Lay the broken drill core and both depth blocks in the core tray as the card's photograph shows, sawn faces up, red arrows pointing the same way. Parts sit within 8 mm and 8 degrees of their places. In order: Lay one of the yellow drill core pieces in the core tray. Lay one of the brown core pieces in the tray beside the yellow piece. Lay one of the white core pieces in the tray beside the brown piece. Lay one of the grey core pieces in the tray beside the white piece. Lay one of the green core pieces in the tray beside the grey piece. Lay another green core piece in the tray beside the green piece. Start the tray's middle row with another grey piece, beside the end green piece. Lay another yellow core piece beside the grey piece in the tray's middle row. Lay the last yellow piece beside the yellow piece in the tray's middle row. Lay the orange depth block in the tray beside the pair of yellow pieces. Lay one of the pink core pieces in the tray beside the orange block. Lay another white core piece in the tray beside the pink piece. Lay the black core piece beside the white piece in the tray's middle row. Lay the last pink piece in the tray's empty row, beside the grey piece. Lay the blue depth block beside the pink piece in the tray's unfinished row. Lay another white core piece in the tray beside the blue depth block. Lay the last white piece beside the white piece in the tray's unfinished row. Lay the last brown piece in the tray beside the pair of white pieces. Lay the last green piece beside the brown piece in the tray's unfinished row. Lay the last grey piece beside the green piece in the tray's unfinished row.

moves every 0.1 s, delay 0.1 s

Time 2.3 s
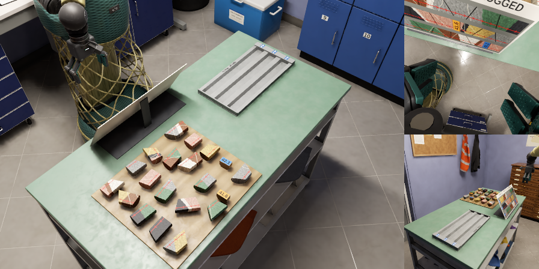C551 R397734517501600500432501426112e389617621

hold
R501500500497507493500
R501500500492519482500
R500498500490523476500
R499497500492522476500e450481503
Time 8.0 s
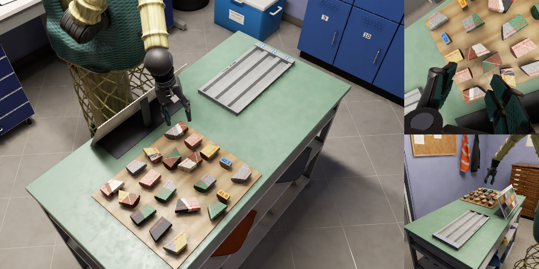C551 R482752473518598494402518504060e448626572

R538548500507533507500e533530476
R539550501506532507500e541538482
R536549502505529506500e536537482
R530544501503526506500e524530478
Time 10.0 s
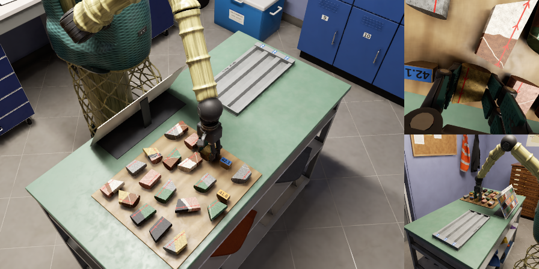C551 R506795472500600500426500567047e471653551

hold
R500492501
R500482501
R500472500
R500467501
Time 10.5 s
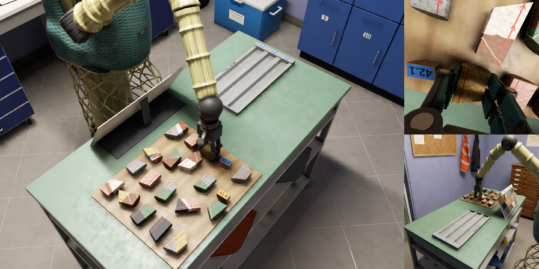C551 R506790472500600500426500567047e469649554

R505471507500495500500
R511477516500489500500e489484511
R520484530500480500500e485482507
R527489541500472500500e487484510
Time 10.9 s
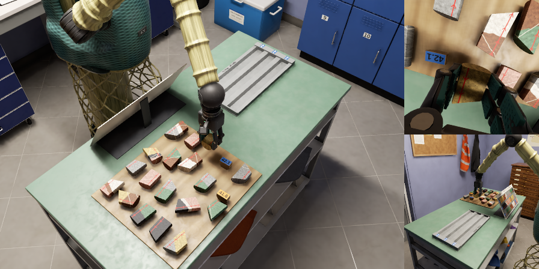C551 R509778477500600499418501558047e464642559

R532495549500467500500
R534498552501464500500
R535500554501463500500e492492501
R535500553501464500500e493494497
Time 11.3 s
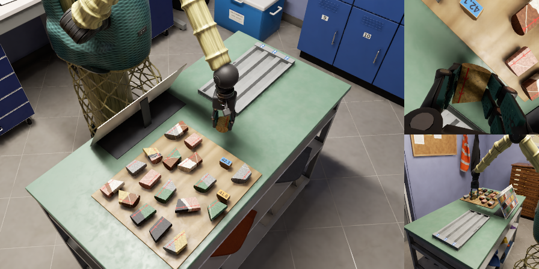C551 R523777499500600500400500509047e461638564

R535499553501464500500
R535499553501464500500
R536499554501463499500
R535499554501463499500
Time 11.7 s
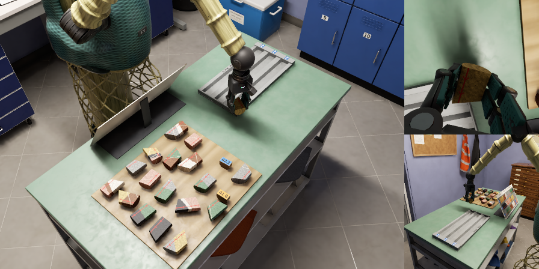C551 R539777523500600500411500455047e462638566

R535499553501464500500
R535500553501464500500e509509497
R535500554501463500500e508511489
R535500552501463499500e511514492
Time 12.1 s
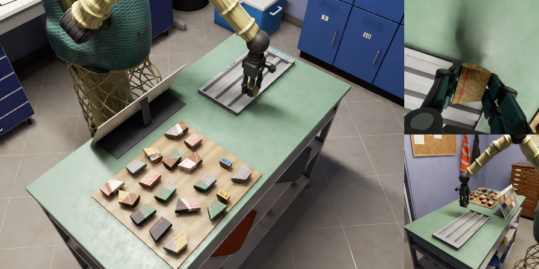C551 R552777543499600500443500418047e465641568

R535499551501464499500e514516500
R535499553500464499500e517518504
R534500554500464499500e519522495
R534502554501464500500e521528492
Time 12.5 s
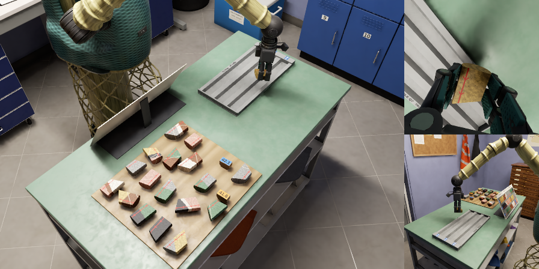C551 R570776570500600500503500400047e474651566

R535504552501464500500e524533496
R535507553501464499500e526538495
R531510549501468499500e525538499
R526512540501473499500e523539499
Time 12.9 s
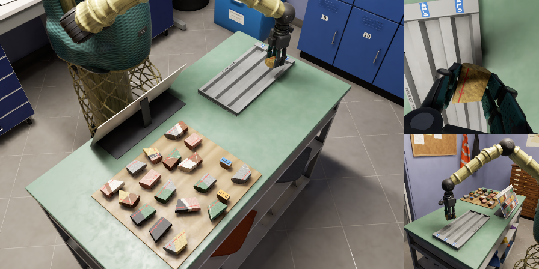C551 R585779593499600500555500417047e485667566

R518511527501481499500e516531498
R510509516500489499500e510519501
R504504508500495499500e504508501
R500501503e501501501
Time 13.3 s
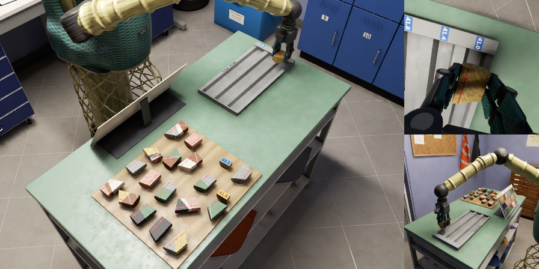C551 R593783603500600500575500433047e490677566

hold
hold
R500503501
R501508501
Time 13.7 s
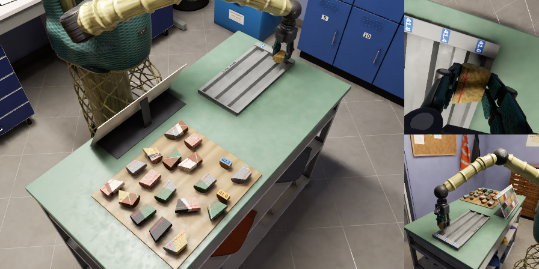C551 R592784604500600500575500434047e490676566

R501514500e505513494
R500518500e506518488
R499519500
R500514501
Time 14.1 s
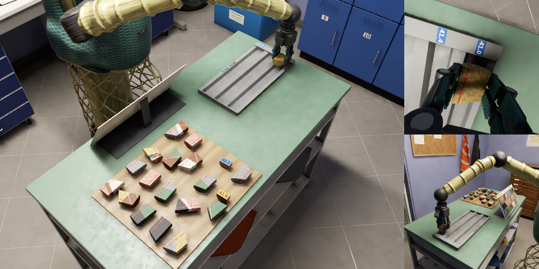C551 R593791604500600500575500433047e492683563

R502509505
R505505506
R505504505
R503504504500500500512
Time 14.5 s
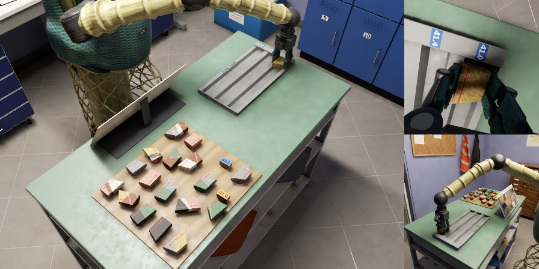C551 R594795605500600500575500433047e494686565

hold
hold
hold
R500498500
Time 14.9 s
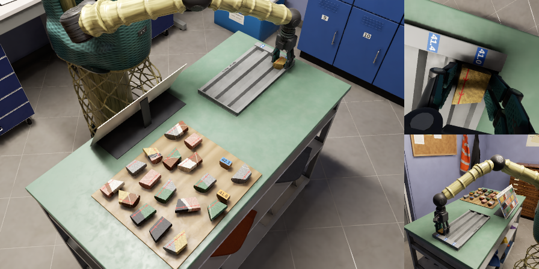C551 R595796606500600500575500433059e495687566

R500488500
R499477499
R493472493500501500500
R486471484500503500500
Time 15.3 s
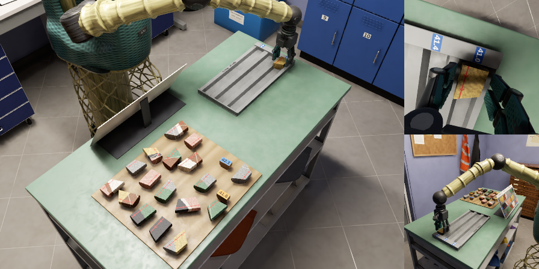C551 R595791606500600500575500433059e493684566

R475474470500505500500e479469472
R466480459500507501500
R460488453501508501500
R457496451501508501500
